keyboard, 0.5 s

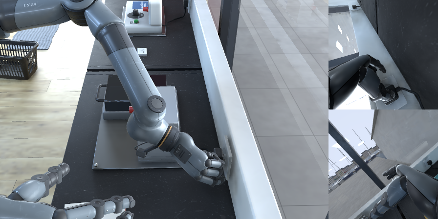R -95 379 339, 59 29 76, 79 -1 -61, 96, tips 17 -13 122, 29 106 123, 6 107 125, -18 107 121. L 138 677 683, 79 49 37, -38 -9 92, 38, tips 21 -6 124, 26 -77 125, 6 -44 75, -13 -40 66. Camera 758, 0 59 81, 100 -1 0

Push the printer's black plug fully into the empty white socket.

R> d7 f3 w1 L> a13 r6 w1 q3 x21 thumb -2 -8 -2
